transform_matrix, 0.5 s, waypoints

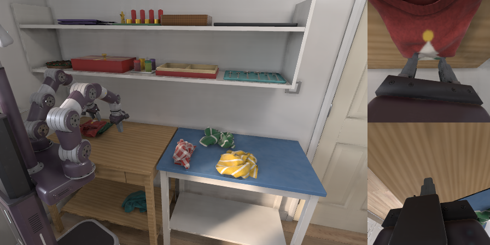R 442 -30 937, 13 6 -99, 98 17 14, 0. L 536 362 891, 33 14 -93, -18 98 9, 52. Base. Camera -325 -1002 1537, 77 49 -42, 54 -84 1
right matrix: -0.174 0.976 0.134 0.442 0.984 0.168 0.057 -0.030 0.033 0.141 -0.989 0.937; gripper: 0.000
left matrix: -0.925 -0.180 0.334 0.536 -0.139 0.980 0.143 0.362 -0.353 0.085 -0.932 0.891; gripper: 0.052
base: 0.000 0.000 0.000

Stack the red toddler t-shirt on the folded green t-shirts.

left matrix: -0.892 -0.411 0.185 0.532 -0.403 0.911 0.084 0.361 -0.203 0.000 -0.979 0.870
